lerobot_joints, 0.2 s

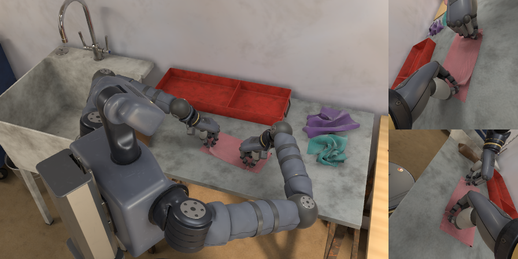R joints 70 23 -76 81 102 -72 -59, 510 -3 17, 1 -2 -100, -33 94 -2, 0, tips 16 39 123, 16 55 124, 7 44 65, -10 41 58, -21 41 52. L joints 75 61 -92 125 48 -55 49, 470 172 18, -1 1 -100, -89 46 1, 0, tips 16 -37 124, 17 -53 125, 6 -43 67, -10 -40 59, -21 -40 54. Torso joints 608. Base. Camera -229 -694 1141, 43 59 -68, 77 -63 -6
{"right_j1.pos": 70.3, "right_j2.pos": 23.2, "right_j3.pos": -76.5, "right_j4.pos": 80.7, "right_j5.pos": 101.5, "right_j6.pos": -72.0, "right_j7.pos": -58.9, "right_grip.pos": 0, "right_thumb_x.pos": 15.7, "right_thumb_y.pos": 39.4, "right_thumb_z.pos": 123.3, "right_index_x.pos": 16.5, "right_index_y.pos": 54.5, "right_index_z.pos": 124.3, "right_middle_x.pos": 6.6, "right_middle_y.pos": 43.8, "right_middle_z.pos": 64.8, "right_ring_x.pos": -9.6, "right_ring_y.pos": 40.9, "right_ring_z.pos": 57.5, "right_little_x.pos": -21.3, "right_little_y.pos": 40.6, "right_little_z.pos": 52.0, "left_j1.pos": 75.0, "left_j2.pos": 60.8, "left_j3.pos": -92.0, "left_j4.pos": 125.4, "left_j5.pos": 48.3, "left_j6.pos": -55.3, "left_j7.pos": 48.9, "left_grip.pos": 0, "left_thumb_x.pos": 15.5, "left_thumb_y.pos": -37.2, "left_thumb_z.pos": 124.0, "left_index_x.pos": 16.7, "left_index_y.pos": -53.1, "left_index_z.pos": 125.3, "left_middle_x.pos": 6.4, "left_middle_y.pos": -43.5, "left_middle_z.pos": 66.9, "left_ring_x.pos": -9.9, "left_ring_y.pos": -40.1, "left_ring_z.pos": 59.1, "left_little_x.pos": -21.3, "left_little_y.pos": -39.6, "left_little_z.pos": 53.6, "t1.pos": 608.3, "forward.pos": 0.0, "left.pos": 0.0, "turn_left.pos": 0.0}

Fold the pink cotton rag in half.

{"right_j1.pos": 70.1, "right_j2.pos": 23.1, "right_j3.pos": -76.5, "right_j4.pos": 80.5, "right_j5.pos": 101.4, "right_j6.pos": -71.9, "right_j7.pos": -59.1, "right_grip.pos": 0, "right_thumb_x.pos": 15.7, "right_thumb_y.pos": 44.3, "right_thumb_z.pos": 121.4, "right_index_x.pos": 17.5, "right_index_y.pos": 49.5, "right_index_z.pos": 123.4, "right_middle_x.pos": 6.6, "right_middle_y.pos": 44.8, "right_middle_z.pos": 62.8, "right_ring_x.pos": -10.6, "right_ring_y.pos": 41.9, "right_ring_z.pos": 56.5, "right_little_x.pos": -21.3, "right_little_y.pos": 41.8, "right_little_z.pos": 51.6, "left_j1.pos": 74.8, "left_j2.pos": 60.7, "left_j3.pos": -92.1, "left_j4.pos": 125.5, "left_j5.pos": 47.9, "left_j6.pos": -55.2, "left_j7.pos": 49.1, "left_grip.pos": 0, "left_thumb_x.pos": 15.5, "left_thumb_y.pos": -40.2, "left_thumb_z.pos": 123.0, "left_index_x.pos": 16.7, "left_index_y.pos": -50.1, "left_index_z.pos": 124.3, "left_middle_x.pos": 6.4, "left_middle_y.pos": -44.4, "left_middle_z.pos": 65.9, "left_ring_x.pos": -9.9, "left_ring_y.pos": -42.1, "left_ring_z.pos": 59.1, "left_little_x.pos": -21.0, "left_little_y.pos": -39.9, "left_little_z.pos": 52.8, "t1.pos": 608.3, "forward.pos": 0.0, "left.pos": 0.0, "turn_left.pos": 0.0}
